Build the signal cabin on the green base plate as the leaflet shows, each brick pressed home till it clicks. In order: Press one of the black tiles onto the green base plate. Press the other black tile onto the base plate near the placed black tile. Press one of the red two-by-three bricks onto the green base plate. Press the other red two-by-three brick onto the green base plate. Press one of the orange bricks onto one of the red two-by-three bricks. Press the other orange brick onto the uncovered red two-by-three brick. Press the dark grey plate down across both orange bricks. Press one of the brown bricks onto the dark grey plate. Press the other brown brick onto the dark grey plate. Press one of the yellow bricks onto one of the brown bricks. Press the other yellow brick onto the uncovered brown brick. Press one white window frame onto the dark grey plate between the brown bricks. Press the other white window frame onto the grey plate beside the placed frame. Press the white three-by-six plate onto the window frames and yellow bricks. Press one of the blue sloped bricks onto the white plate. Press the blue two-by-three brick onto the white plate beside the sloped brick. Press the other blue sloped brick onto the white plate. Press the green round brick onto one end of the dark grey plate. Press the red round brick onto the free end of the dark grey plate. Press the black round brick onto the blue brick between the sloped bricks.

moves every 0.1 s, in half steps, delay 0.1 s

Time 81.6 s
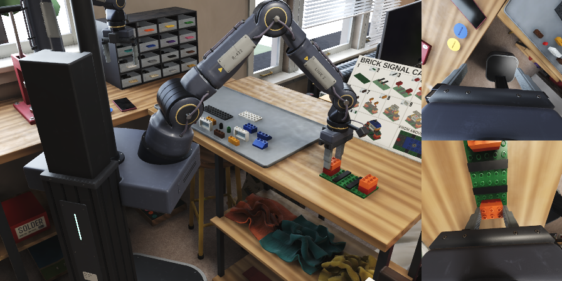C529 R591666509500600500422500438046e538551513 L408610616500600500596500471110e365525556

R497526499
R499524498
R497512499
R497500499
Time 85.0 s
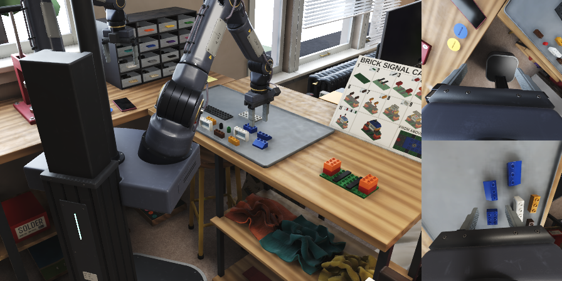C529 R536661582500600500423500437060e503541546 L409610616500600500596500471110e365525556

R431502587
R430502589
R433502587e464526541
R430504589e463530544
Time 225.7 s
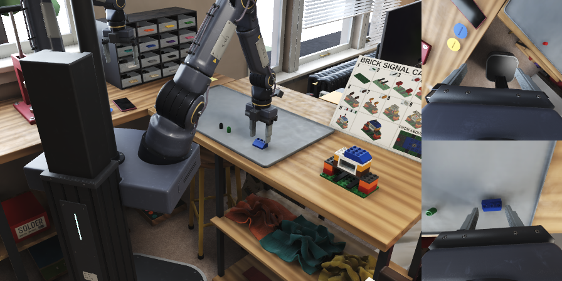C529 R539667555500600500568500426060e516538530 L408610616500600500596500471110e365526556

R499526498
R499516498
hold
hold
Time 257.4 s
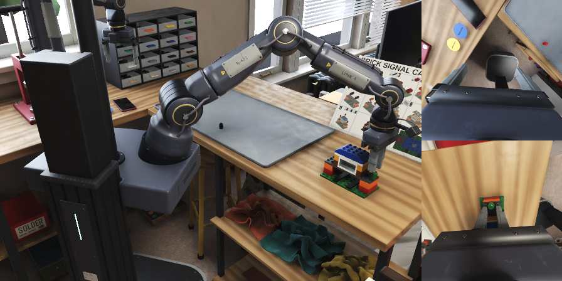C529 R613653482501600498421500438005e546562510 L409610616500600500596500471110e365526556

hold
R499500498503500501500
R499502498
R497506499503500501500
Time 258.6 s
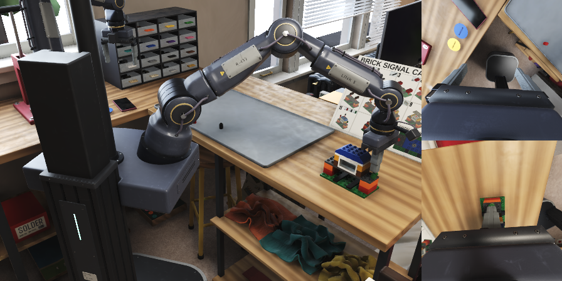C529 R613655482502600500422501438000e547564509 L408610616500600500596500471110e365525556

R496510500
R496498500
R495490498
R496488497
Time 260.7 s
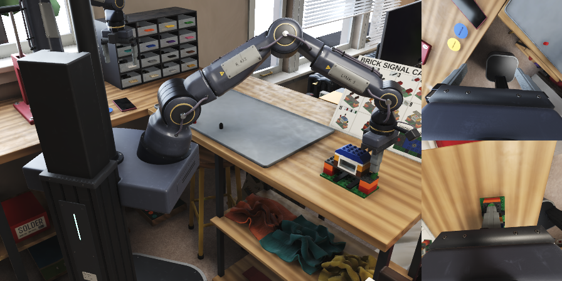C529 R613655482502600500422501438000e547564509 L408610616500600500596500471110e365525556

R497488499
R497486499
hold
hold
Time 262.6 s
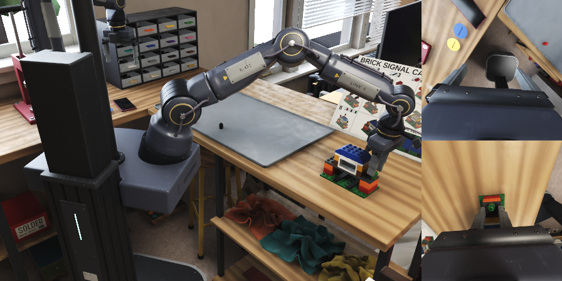C529 R613657482491599511421500438029e550568504 L409610616500600500596500471110e365526556

R497512499517500512500
R495506498512500507500
R497502499506500504500
hold
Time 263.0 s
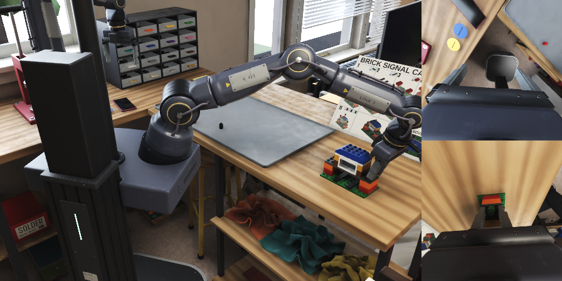C529 R613659482483596522421500438029e554577497 L409610616500600500596500471110e365526556

R497498499
hold
hold
hold
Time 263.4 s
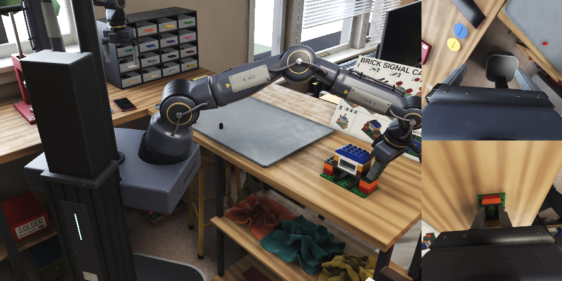C529 R613659482483596522421500438029e554578496 L409610616500600500596500471110e365526556

hold
hold
hold
hold
R497498499500500500471
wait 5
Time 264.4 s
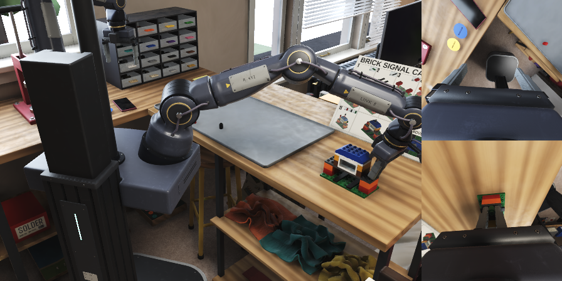C529 R613659482483596522421500438014e554578496 L409610616500600500596500471110e365526556

hold
R499496498499500498500
R499494498496500497500
R498492501492500493500
R498492501486500489500
R496490502481500484500
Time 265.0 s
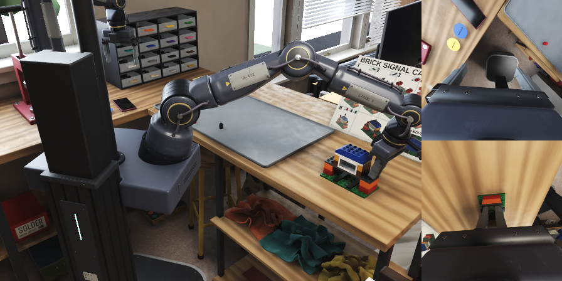C529 R613659482486597518421500438014e553576498 L409610616500600500596500471110e365526556

R497490499479500484500
R497492499481500484500
R497494499485500487500
R496494497489500492500
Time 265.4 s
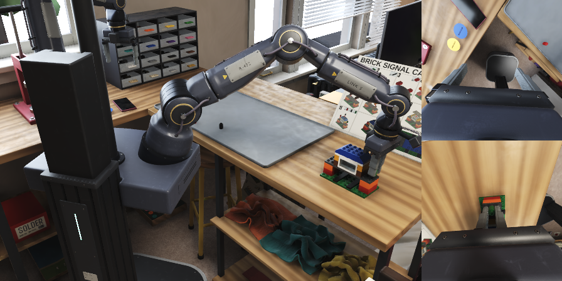C529 R613657483497600505421500438014e549567505 L409610616500600500596500471110e365526556

R497494499493500495500
hold
hold
hold
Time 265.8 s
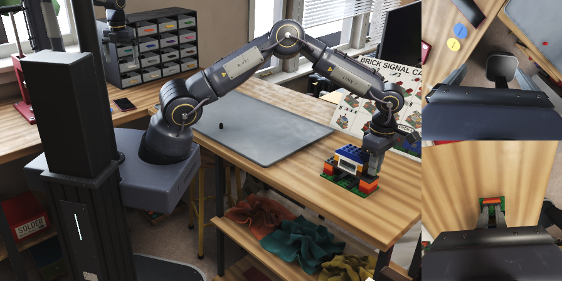C529 R613657483500600500421500438014e547564508 L409610616500600500596500471110e365526556

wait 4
R497502499
R496506500
R496508500
R497504499
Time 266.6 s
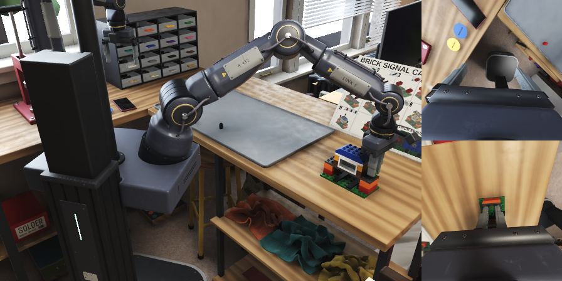C529 R613658483500600500421500438014e548564509 L409610616500600500596500471110e365526556

R499502498
R499502498
R497502499
R497502499
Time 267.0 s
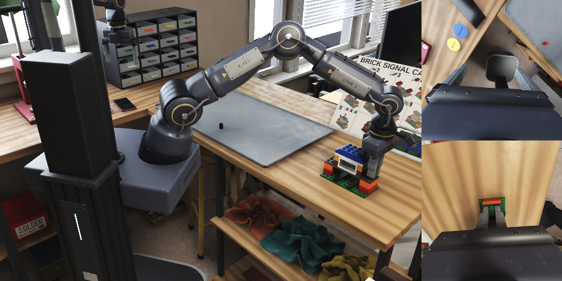C529 R613659483500600500422500438014e548565508 L409610616500600500596500471110e365526556

R497506499
R497512499
R497516499
R497516499
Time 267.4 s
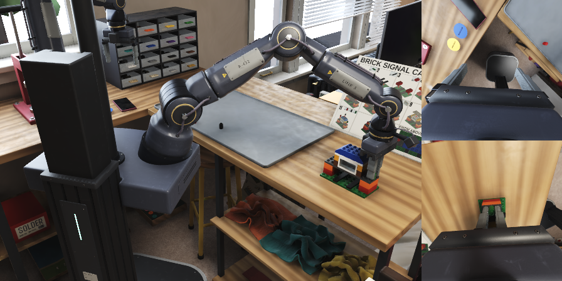C529 R613660483500600500422500438014e548566509 L409610616500600500596500471110e365526556

hold
hold
R497508499
R497500499
R497498499
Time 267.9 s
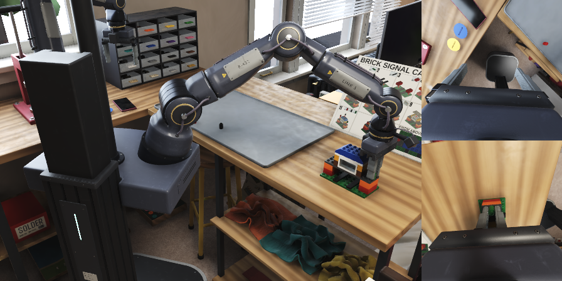C529 R613660483500600500422500438014e548566509 L409610616500600500596500471110e365526556

hold
hold
R497498499500500500514
hold
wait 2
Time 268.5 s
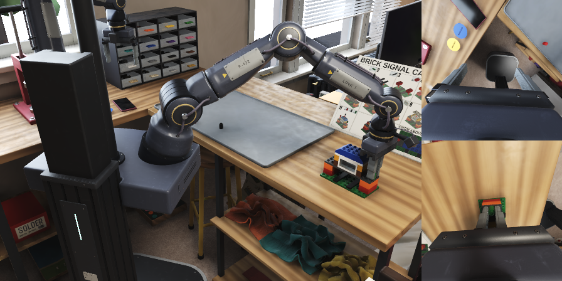C529 R613660483500600500422500438014e548566509 L409610616500600500596500471110e365526556

hold
hold
R499490498
R499478498
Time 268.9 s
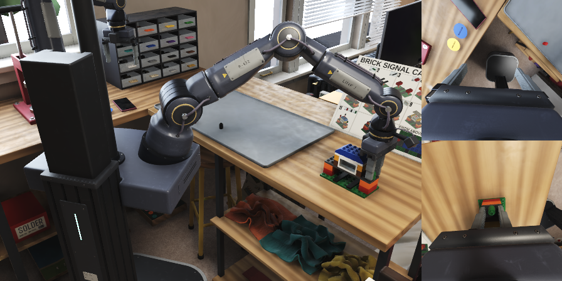C529 R613660483500600500422500438028e548566509 L409610616500600500596500471110e365526556

R499456498
R497430499e483472506
R491412504
R484404512
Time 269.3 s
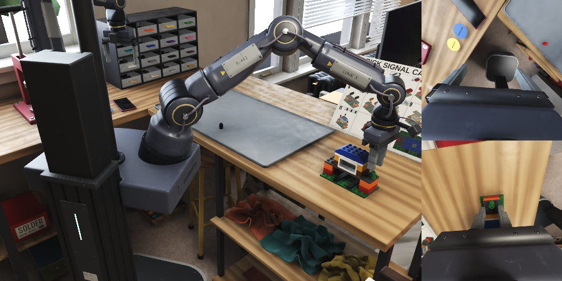C529 R613649483500600500422500438028e546562509 L409610616500600500596500471110e365526556

R465420528
R440450551
R420478569
R415492572
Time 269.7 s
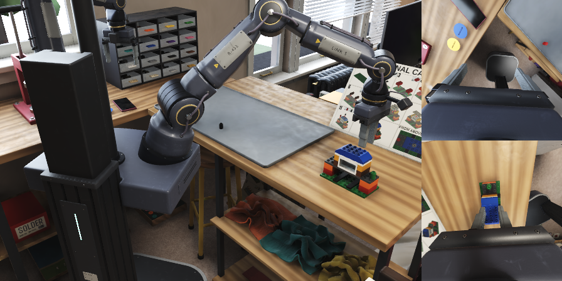C529 R604636491500600500422500438028e536549512 L409610616500600500596500471110e365526556

R415498572
R415502572
R414502575
R416504574
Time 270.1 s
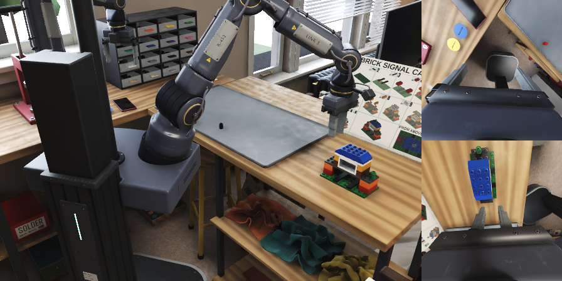C529 R587636507500600500422500438028e522537514 L409610616500600500596500471110e365526556

R417506573
R416508574
R414508575
R416510574500498500500
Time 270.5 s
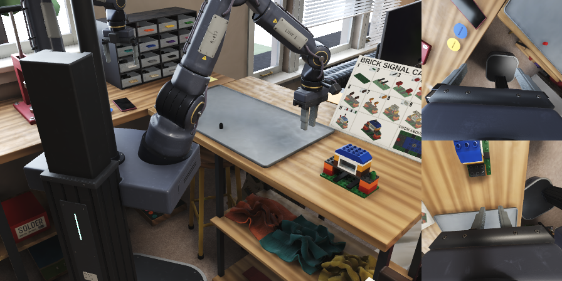C529 R570638522500600500422500438028e511530512 L409610616500600500596500471110e365526556

R416510574
R414512575
R414512575
R416514574e471496527
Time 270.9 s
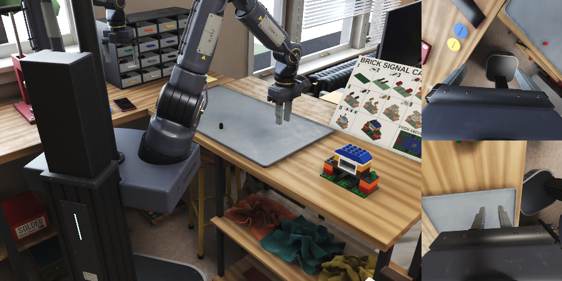C529 R552640538501600500422500437028e504526511 L409610616500600500596500471110e365526556

R417514573
R416514574
R416514574
R417516573501498502500
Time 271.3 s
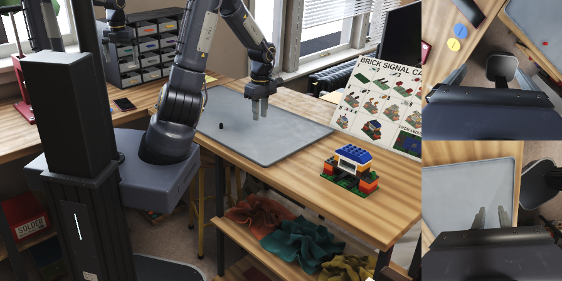C529 R533644556501600500422500437028e496526520 L409610616500600500596500471110e365526556

R417518571
R419518572
R417518573
R417518571
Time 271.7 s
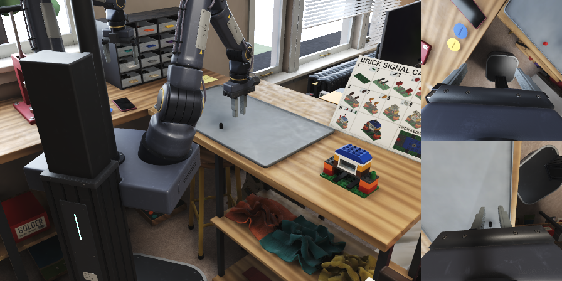C529 R516648571500600499423500437028e488528531 L408610616500600500596500471110e365526556

R417520573
R417522573502498499500
R421524571
R420526569
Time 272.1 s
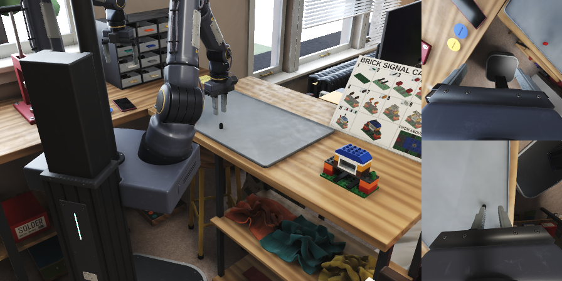C529 R499653587501600500423500436028e477533543 L408610616500600500596500471110e365526556

R419528572
R422530568
R428534563
R441536553
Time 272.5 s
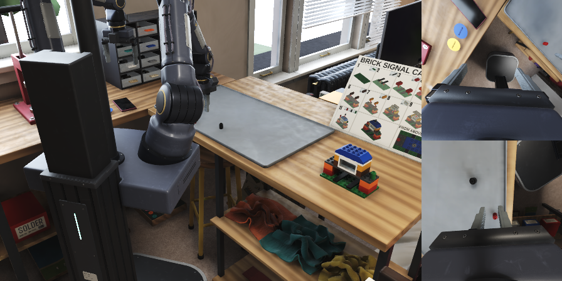C529 R483659601501600500423500436028e467541553 L408610616500600500596500471110e365526556

R458532538
R478524519
R490516507
hold
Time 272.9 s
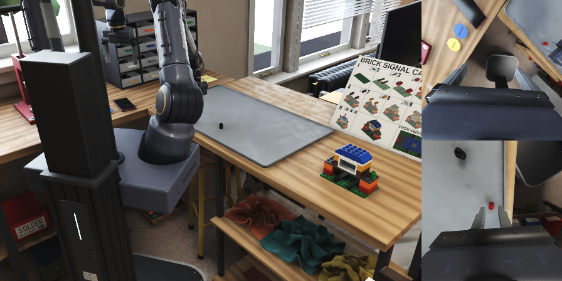C529 R477665607500600500423500436028e463546559 L408610616500600500596500471110e365526556

hold
hold
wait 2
R503500496
hold
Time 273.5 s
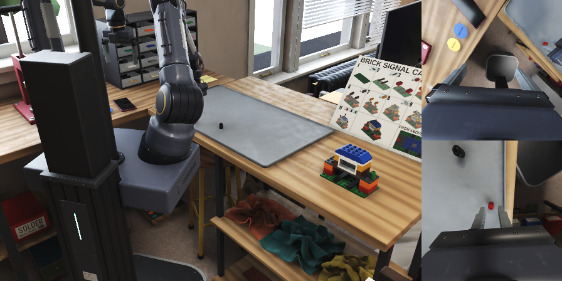C529 R477665607500600500423500436028e463546559 L408610616500600500596500471110e365526556

hold
R502498499
hold
R502500499
R501510497
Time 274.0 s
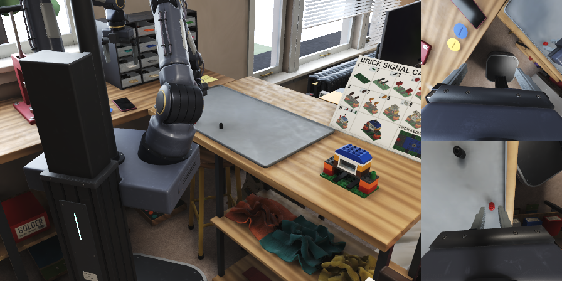C529 R477666607500600500423500436028e463546559 L408610616500600500596500471110e365526556

R501522497
R502528499
R502528499
hold
